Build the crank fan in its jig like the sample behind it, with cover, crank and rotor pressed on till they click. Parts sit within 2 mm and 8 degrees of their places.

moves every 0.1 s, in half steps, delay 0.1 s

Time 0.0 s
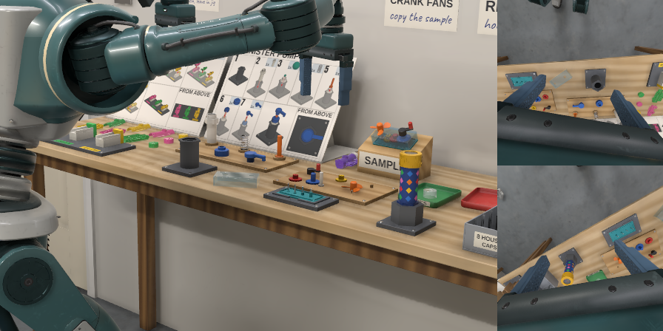C515 R539574650500600501446499584110e517530579 L459566723500600500446500584110e394530756

hold
B504501505
B516502516
B531504531
B545506545
B553509554
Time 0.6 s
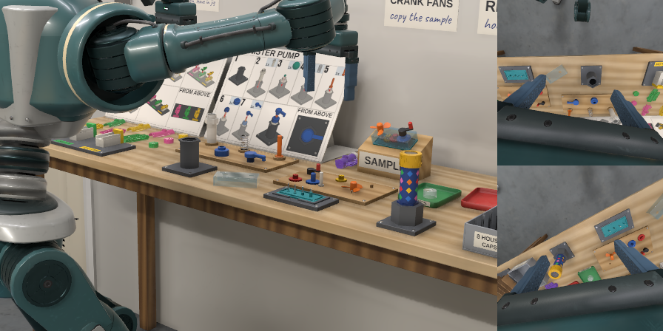C515 R547574674500600501438499578110e529530597 L459566739500600500437500578110e392530762

B557510558
B556509556
B550508551
B539506540
B525504526
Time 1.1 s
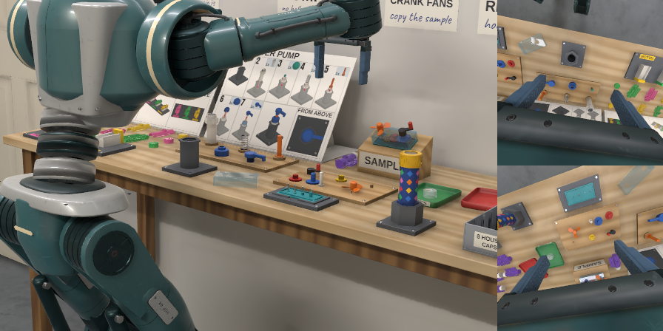C515 R554574717500600500425499566110e553530642 L457566766500600500425500566110e385530778

B510502511
hold
hold
hold
hold
